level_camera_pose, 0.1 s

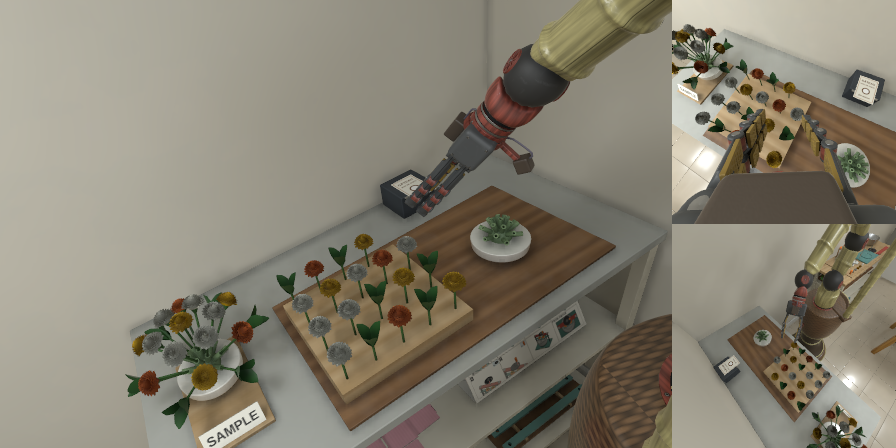R 80 452 668, -53 78 32, 51 -1 86, 58. Base. Camera 761, -12 59 80, 98 20 0
R520613417447578532551499586058 B500500500

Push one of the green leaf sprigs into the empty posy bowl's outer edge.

R520618417447578532551499586058
